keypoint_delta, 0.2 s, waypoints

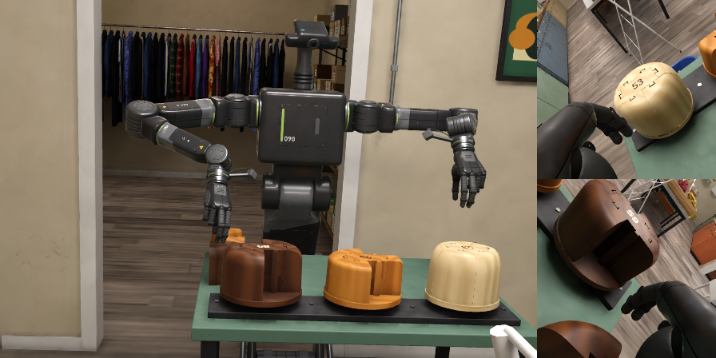R -118 483 1590, -14 99 -8, 25 -5 -97, 74, tips 15 3 125, 24 91 126, 7 92 125, -9 40 66, -22 39 60. L 562 361 1635, 0 100 0, -5 0 100, 67, tips 15 -6 125, 24 -88 125, 6 -88 125, -10 -40 66, -21 -39 60. Base. Camera 623, 1 20 98, 100 -5 0

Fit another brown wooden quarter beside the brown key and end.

R500540500502500494498500506t500504500i500496500m499495500r500499499l500501499 L499501499503500505503500496t500502500i500500500m500500500r500500499l500500500 B500500499
